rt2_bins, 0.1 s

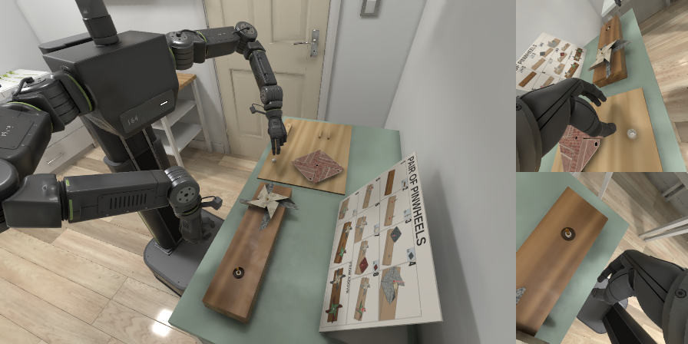R 434 -143 878, -3 60 -80, 5 -79 -61, 6, tips 12 26 105, 13 53 105, 5 37 62, -8 34 55, -18 33 50. L 393 286 863, 1 -1 -100, -65 76 -2, 42, tips 13 -14 105, 20 -68 106, 5 -68 106, -8 -34 55, -18 -32 50. Base. Camera 782 -376 1438, -43 60 -67, 84 54 -6

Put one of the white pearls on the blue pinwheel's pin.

0 129 108 130 129 128 126 231 128 128 128 128 128 128 128 128 128 128 128 128 128 128 128 127 130 119 128 129 129 158 128 128 128 128 128 128 128 128 128 128 128 128 128 128 128 128 128 128
